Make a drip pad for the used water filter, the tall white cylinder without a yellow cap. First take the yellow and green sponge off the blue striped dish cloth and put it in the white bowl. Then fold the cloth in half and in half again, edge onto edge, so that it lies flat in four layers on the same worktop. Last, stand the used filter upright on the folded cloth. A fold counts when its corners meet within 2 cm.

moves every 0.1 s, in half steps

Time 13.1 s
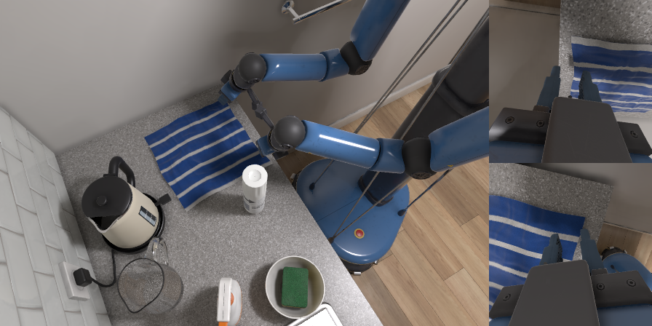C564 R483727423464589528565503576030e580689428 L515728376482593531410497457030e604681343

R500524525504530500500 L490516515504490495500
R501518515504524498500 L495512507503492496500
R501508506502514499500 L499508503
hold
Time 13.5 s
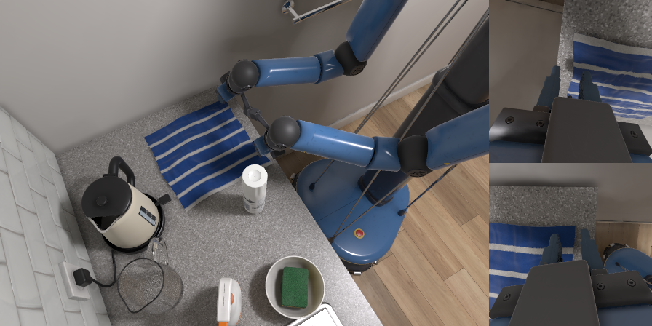C564 R483731427470588536577500563030e577688427 L513731378483593532412500452030e602680343

hold
R502500499500500500500
hold
L500500500
R500510500 L499510498
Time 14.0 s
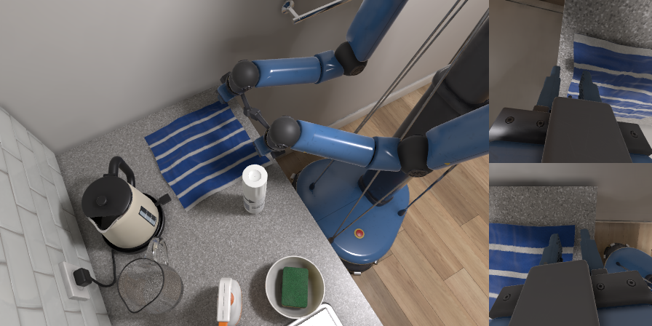C564 R483731427470588536578500563030e577688427 L514731378482593532412500452030e602680343

R501522497 L498522496
R501530497 L498528496
R499530498 L498530496
R499524498 L499526498
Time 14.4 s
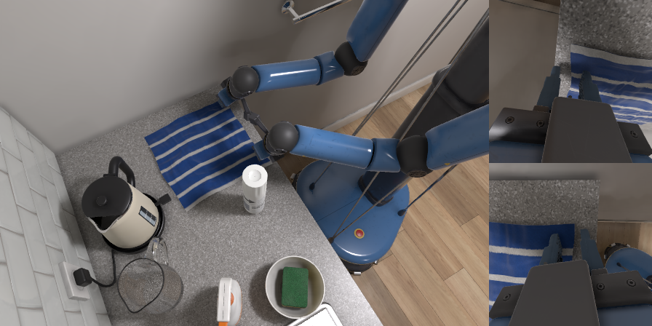C564 R483737427470588536578500563030e577688427 L513737377483593532412500452030e602680343

R500516500 L500518500
R500508500
hold
hold
